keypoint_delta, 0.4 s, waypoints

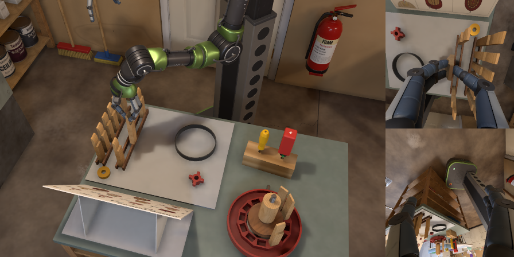R -395 1003 1431, 29 95 -11, 67 -12 73, 126, tips 0 -75 146, 12 74 147, -12 74 147. L -225 1010 823, 3 97 -23, -97 8 22, 6, tips 0 12 145, 12 -10 146, -12 -11 146. Base. Camera 1233, 0 80 60, 100 0 0

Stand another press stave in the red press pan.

R500500499i500500500 L598460389509495479498495484t500490495i500509496m500508497 B500500500
